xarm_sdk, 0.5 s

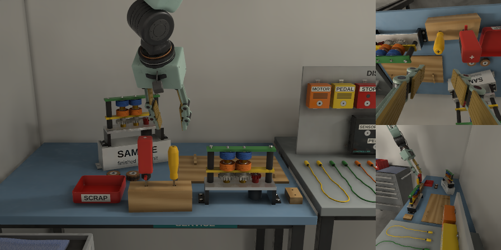R 757 341 243, 40 -35 -85, 65 76 -1, 66. Camera -236 840 563, 84 -47 -29, -49 -87 0
arm.set_servo_cartesian([756.8, 341.1, 242.9, -179.3, 32.0, 140.1])
arm.set_gripper_position(318)

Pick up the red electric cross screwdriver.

arm.set_servo_cartesian([771.2, 381.8, 244.9, -179.6, 13.6, 147.4])
